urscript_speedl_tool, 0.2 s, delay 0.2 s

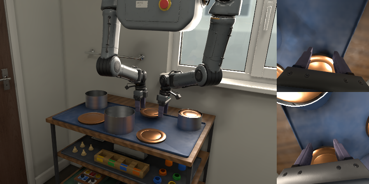R 166 524 1279, -5 100 2, -46 -1 -89, 62. L 30 521 1350, 4 100 -2, 46 0 89, 62. Base. Camera 576, 1 29 96, 100 -3 0

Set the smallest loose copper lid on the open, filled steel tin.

speedl(in_tool([0.189, -0.001, -0.120, 0.00, 0.00, 0.00]), a=5) # right
rq_move(87) # right
speedl(in_tool([-0.198, 0.008, -0.089, 0.01, -0.02, -0.01]), a=5) # left
rq_move(87) # left
set_base([0.000, 0.000, 0.00])
